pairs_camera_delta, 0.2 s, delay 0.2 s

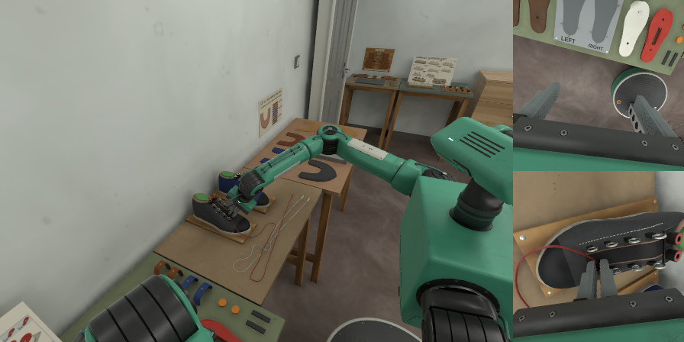R -98 175 1088, -40 64 66, -77 -62 13, 6. L -94 316 344, 2 84 54, 41 -50 76, 110. Base. Camera 817, -2 -84 -54

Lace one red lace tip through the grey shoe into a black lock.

R: position x=+2 y=-1 z=-2 rotation rx=+0.0 ry=-0.4 rz=-0.4 grip=+14 | L: position x=+0 y=+0 z=+0 rotation rx=+0.0 ry=+0.0 rz=+0.1 | base forward=+0 left=+0 turn_left=+0.0
